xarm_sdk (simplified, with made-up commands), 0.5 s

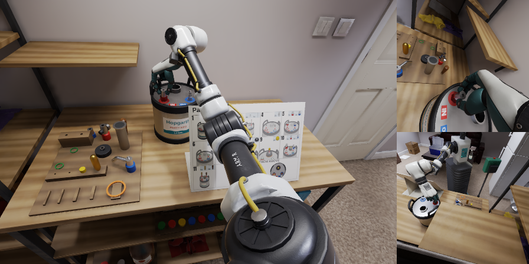R 540 -565 234, 0 -1 -100, 97 25 0, 15, tips 14 32 124, 24 61 125, 6 62 125, -9 40 59, -21 39 54. Base. Head -56 38. Camera 83 -78 609, 38 -65 -65, -83 -56 7
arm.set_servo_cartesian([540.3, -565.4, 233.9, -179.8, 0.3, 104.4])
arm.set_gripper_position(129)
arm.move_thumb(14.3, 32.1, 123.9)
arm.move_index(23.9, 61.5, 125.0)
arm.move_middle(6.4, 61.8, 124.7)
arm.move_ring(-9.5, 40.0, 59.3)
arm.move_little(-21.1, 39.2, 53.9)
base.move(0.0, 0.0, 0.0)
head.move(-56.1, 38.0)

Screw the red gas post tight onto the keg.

arm.set_servo_cartesian([540.5, -563.2, 234.2, -179.8, 0.3, 46.4])
arm.set_gripper_position(0)
arm.move_thumb(16.0, 40.7, 122.0)
arm.move_index(22.9, 58.5, 124.0)
arm.move_middle(5.5, 56.3, 123.4)
arm.move_ring(-10.1, 41.6, 56.5)
arm.move_little(-21.1, 40.2, 52.9)
base.move(0.1, -0.2, 0.0)
